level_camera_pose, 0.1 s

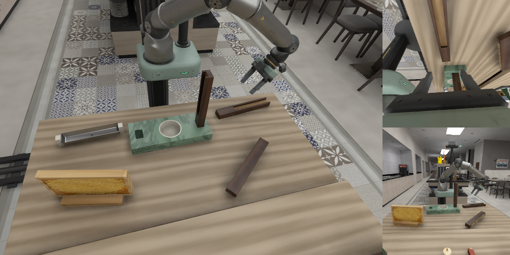R 304 578 737, -54 82 -20, 36 0 -93, 70. Camera 747, 6 77 63, 100 -8 0
R576644434446582480536500407070

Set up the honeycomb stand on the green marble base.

R583657438439575476537500407070
